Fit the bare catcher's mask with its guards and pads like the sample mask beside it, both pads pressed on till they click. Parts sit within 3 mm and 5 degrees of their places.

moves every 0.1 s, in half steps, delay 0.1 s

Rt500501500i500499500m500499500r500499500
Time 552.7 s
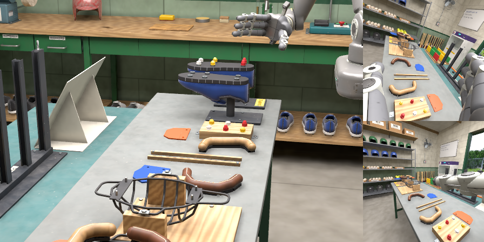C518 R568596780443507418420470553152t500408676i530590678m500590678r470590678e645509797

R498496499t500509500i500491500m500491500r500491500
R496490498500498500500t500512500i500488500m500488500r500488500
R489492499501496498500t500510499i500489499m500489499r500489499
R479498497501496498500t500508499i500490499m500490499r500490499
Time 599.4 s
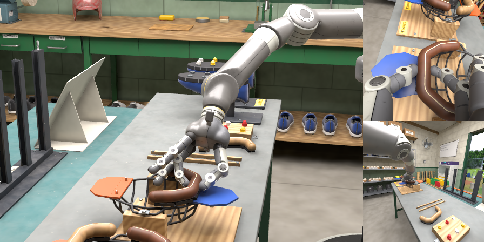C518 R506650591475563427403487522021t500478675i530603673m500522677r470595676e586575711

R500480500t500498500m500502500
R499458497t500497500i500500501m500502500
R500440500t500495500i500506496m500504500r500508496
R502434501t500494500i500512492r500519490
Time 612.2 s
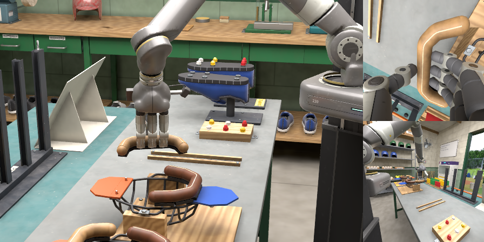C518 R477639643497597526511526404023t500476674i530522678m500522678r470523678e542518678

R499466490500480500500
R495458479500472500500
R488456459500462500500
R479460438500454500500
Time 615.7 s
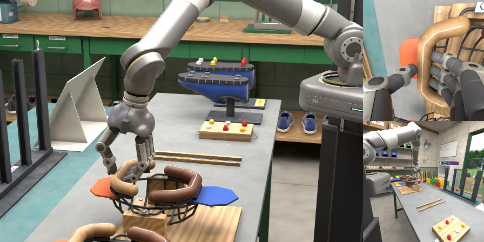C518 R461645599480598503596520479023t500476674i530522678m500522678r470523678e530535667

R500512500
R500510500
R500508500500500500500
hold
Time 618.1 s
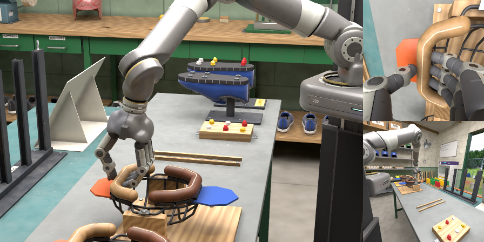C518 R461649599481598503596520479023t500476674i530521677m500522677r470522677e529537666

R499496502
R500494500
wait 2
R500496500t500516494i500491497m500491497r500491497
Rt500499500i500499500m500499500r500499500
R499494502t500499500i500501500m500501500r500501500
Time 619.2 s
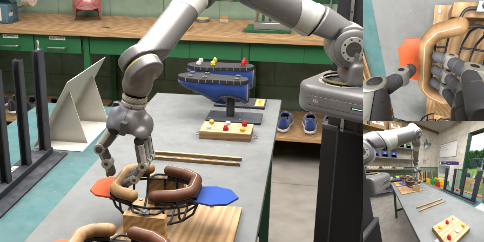C518 R461645599480598503596520479030t500473674i530525678m500526678r470526678e530534666

R515434490t500486501i500515500r500514500e521468500
R529428480m500509500e525462495
R538428473i500503500m500503500
R539436471
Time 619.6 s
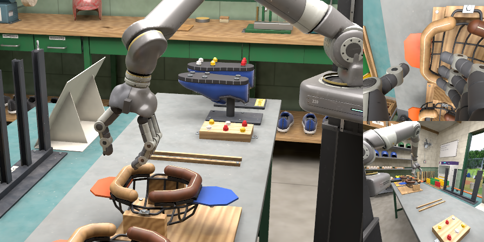C518 R464630596480598503596520479059t500458675i530541678m500541678r470541678e535527667

R535446473t500498500
R525464479
R516478488
R506490494
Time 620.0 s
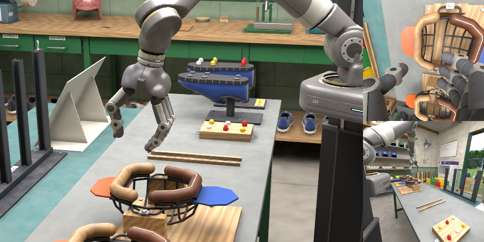C518 R472618591480598503596520479062t500456675i530542678m500542678r470542678e541520665

hold
hold
hold
hold
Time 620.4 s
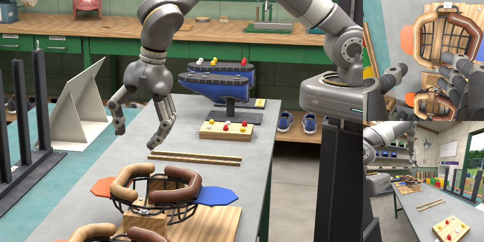C518 R473617590480598503596520479062t500456675i530542678m500542678r470542678e541520665

hold
hold
hold
hold
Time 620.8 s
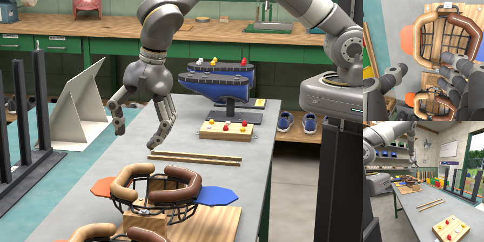C518 R472617590480598503596520479062t500456675i530542678m500542678r470542678e541520665

hold
hold
hold
hold
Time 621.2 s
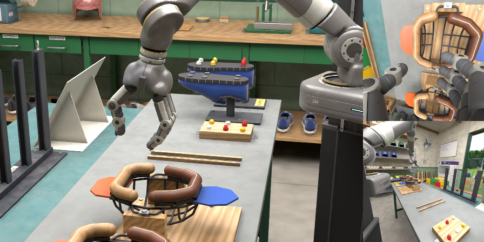C518 R472617590480598503596520479062t500456675i530542678m500542678r470542678e541520665

done
